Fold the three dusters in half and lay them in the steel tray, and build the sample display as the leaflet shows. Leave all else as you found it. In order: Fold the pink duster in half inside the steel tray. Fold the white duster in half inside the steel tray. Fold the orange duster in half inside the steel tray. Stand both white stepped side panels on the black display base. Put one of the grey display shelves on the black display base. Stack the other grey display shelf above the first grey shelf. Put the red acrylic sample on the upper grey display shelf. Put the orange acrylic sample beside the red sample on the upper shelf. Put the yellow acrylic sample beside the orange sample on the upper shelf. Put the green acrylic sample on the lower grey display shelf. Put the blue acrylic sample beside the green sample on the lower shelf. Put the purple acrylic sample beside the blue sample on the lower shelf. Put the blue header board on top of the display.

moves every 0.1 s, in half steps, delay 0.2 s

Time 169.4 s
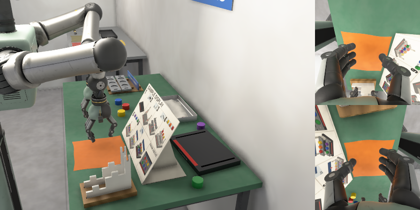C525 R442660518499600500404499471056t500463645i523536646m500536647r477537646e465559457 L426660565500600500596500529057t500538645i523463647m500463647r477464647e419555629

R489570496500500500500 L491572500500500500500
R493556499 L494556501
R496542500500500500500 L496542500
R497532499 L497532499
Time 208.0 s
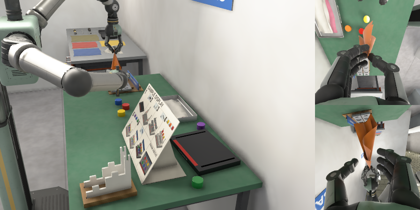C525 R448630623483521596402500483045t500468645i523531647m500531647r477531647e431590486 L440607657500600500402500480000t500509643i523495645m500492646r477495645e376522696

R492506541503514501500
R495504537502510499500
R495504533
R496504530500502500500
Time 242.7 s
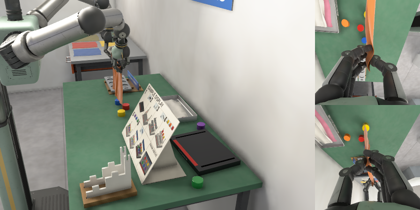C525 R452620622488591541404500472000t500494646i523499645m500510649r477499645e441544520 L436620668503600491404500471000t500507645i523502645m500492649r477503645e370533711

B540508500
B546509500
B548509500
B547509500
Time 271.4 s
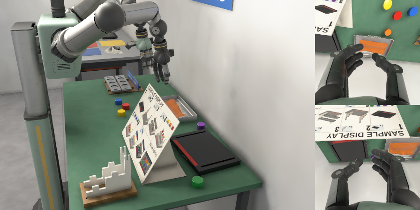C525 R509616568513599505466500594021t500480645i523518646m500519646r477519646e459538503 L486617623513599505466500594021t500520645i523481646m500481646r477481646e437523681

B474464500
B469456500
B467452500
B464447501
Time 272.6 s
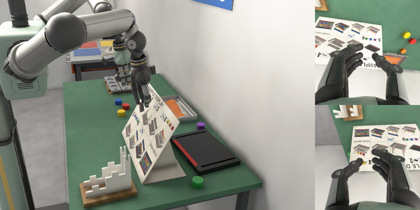C525 R488616506513599505466500594021t500480645i523518646m500519646r477519646e439538442 L465616561513599505466500594021t500520645i523481646m500481646r477481646e416523619

L499500507 B495493501
B497494500
B494485500
B488473500
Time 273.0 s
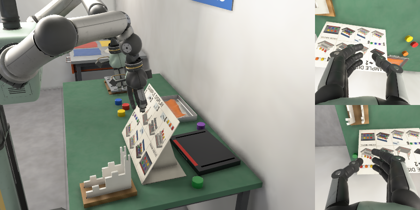C525 R485616497513599505466500594021t500480645i523518646m500519646r477519646e437538434 L462617552513599505466500594021t500520645i523481646m500481646r477481646e414523611

B483463500
B480456499
B478450499
B476445500
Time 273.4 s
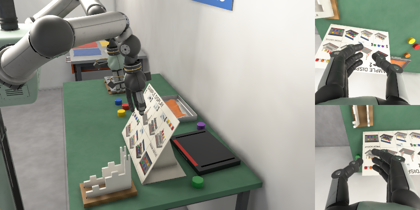C525 R484616491513599504466501594021t500480645i523518646m500519646r477519646e434538421 L461617546513599504466501594021t500520645i523481646m500481646r477481646e412523599

B475442500
B475443500
B476446500
B477449500
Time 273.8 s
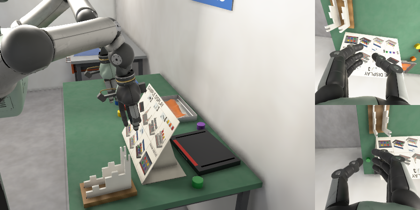C525 R481616461513599505466500594021t500480645i523518646m500519646r477519646e431538396 L458617516513599505466500594021t500520645i523481646m500481646r477481646e409523573

B480455499
B483461499
B488471500
B492481500
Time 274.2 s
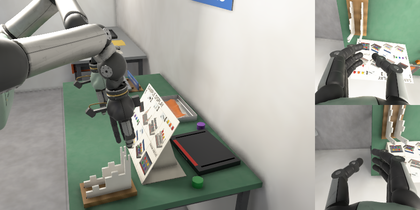C525 R477616436513599505466500594021t500480645i523518646m500519646r477519646e428538373 L454616492513599505466500594021t500520645i523481646m500481646r477481646e406523550

hold
hold
hold
hold
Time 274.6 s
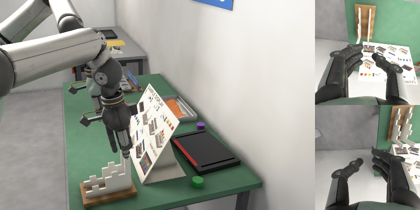C525 R477616426513599505466499594021t500480645i523518646m500519646r477519646e428538363 L454617482513599505466500594021t500520645i523481646m500481646r477481646e405523540

hold
hold
hold
hold
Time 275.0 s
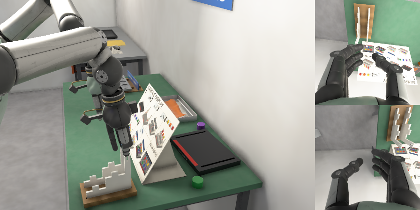C525 R476616428513599505466500594021t500480645i523518646m500519646r477519646e427538363 L454617483513599505466500594021t500520645i523481646m500481646r477481646e405523540

hold
hold
L496506502
L497516499
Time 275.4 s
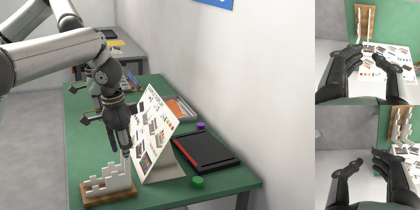C525 R476616427513599505466500594021t500480645i523518646m500519646r477519646e427538363 L454617482513599505466500594021t500520645i523481646m500481646r477481646e405523540

L497532499
L498544501
L497556503
L497566503
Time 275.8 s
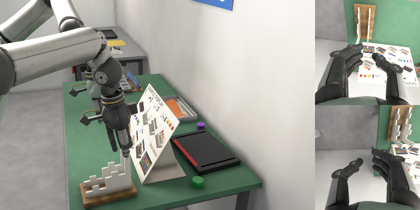C525 R476616427513599505466500594021t500480645i523518646m500519646r477519646e427538363 L454620482513599505466500594021t500520645i523481646m500481646r477481646e407525540

L499566503e523534494
L498568501e523534492
L496566502
L496566502
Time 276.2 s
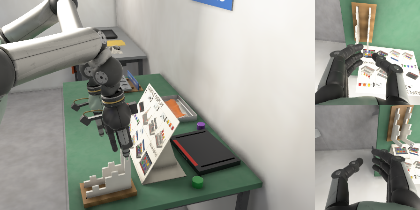C525 R477616427513599505466500594021t500480645i523518646m500519646r477519646e427538363 L454632482513599505466500594021t500520645i523481646m500481646r477481646e412532540

L497566503
L496564502
L496560502
L498550501e512530488
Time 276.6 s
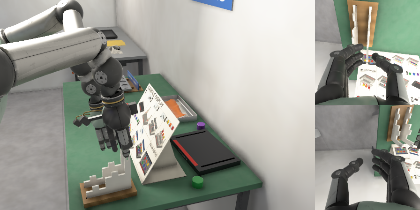C525 R476616427513599505466500594021t500480645i523518646m500519646r477519646e427538363 L454649483513599505466500594021t500520645i523481646m500481646r477481646e417541538

L498536501
L496522502
hold
L496500502500502500500
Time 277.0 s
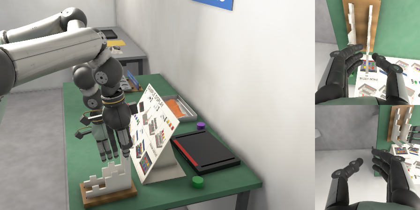C525 R476616427513599505466500594021t500480645i523518646m500519646r477519646e427538363 L454660483513599505466500594021t500520645i523481646m500481646r477481646e420547536

L498498501
hold
Lt500498499i500501500m500501500r500501500
L496502502t500497499
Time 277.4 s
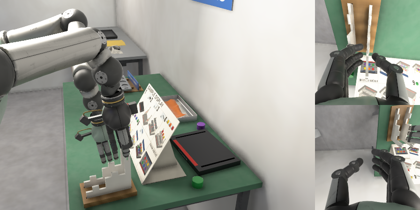C525 R476616427513599505466500594021t500480645i523518646m500519646r477519646e427538363 L454662483513599505467500594021t500520645i523481646m500481646r477481646e420548536

L497508503t500493498i500502500m500502500r500502500
L499516503t500499500i500499500m500499500r500499500
L501522502t500497499i500502500m500501500r500502500
L499528503t500502500i500501500r500501500
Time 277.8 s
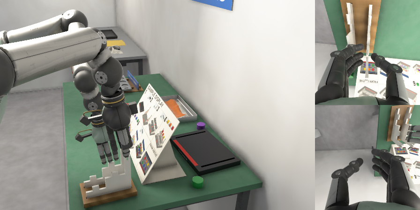C525 R476616427513599505466500594021t500480645i523518646m500519646r477519646e427538363 L454663483513599505467500594016t500516644i523483646m500483646r477482646e420549536

L500530504
L499528503t500502501
L499526503
L498522501
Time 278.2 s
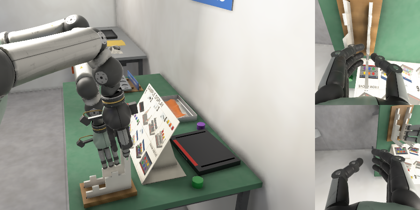C525 R477616427513599505466500594021t500480645i523518646m500519646r477519646e427538363 L454669483513599505467500594016t500517644i523483646m500483646r477483646e422553535

L498520501
L496516502
L496514502
L498510501
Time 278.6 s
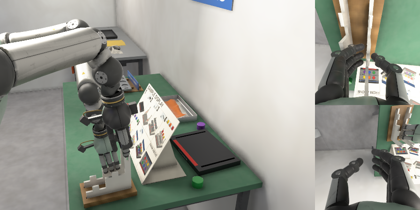C525 R476616427513599505466500594021t500480645i523518646m500519646r477519646e427538363 L455674483513599505467500594017t500518645i523483646m500483646r477483646e423557535

L498504501
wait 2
Lt500496500i500503500m500503500r500503500
Lt500495500i500504500m500504500r500504500
Lt500495500i500504500m500504500r500504500
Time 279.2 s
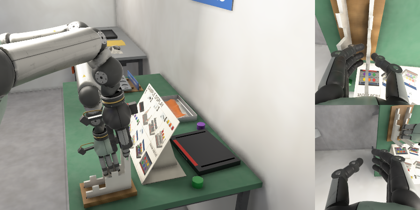C525 R476616427513599505466500594021t500480645i523518646m500519646r477519646e427538363 L454677483513599505467500594017t500518645i523484646m500483646r477483646e423559534

Lt500495500i500504500m500504500r500504500
Lt500495500i500504500m500504500r500504500
Lt500495500i500504500m500504500r500504500
Lt500500499i500499500m500504500r500505500
